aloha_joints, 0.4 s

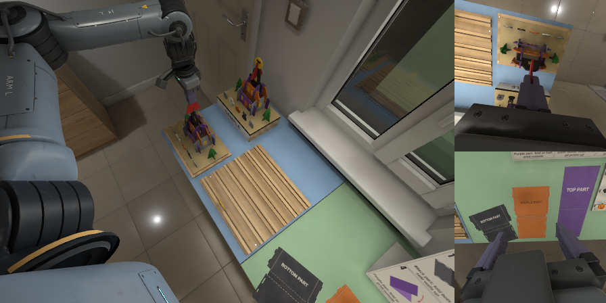R joints -36 129 9 124 -46 8 143, 370 -385 254, 0 0 -100, 0 -100 0, 94. L joints 116 72 -122 95 -83 7 102, 440 503 296, -1 0 -100, 15 99 0, 3. Torso joints 554. Base. Head 47 63. Camera 203 47 843, 31 34 -89, 74 -68 0
[2.028, 1.254, -2.130, 1.653, -1.449, 0.128, 1.785, 0.03, -0.623, 2.248, 0.151, 2.172, -0.802, 0.148, 2.503, 1.00, 0.554, 0.000, 0.000, 0.000, 0.828, 1.098]

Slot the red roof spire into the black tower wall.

[2.006, 1.254, -2.132, 1.652, -1.425, 0.120, 1.786, 0.00, -0.623, 2.248, 0.150, 2.172, -0.802, 0.148, 2.503, 1.00, 0.554, 0.000, 0.000, 0.000, 0.827, 1.098]
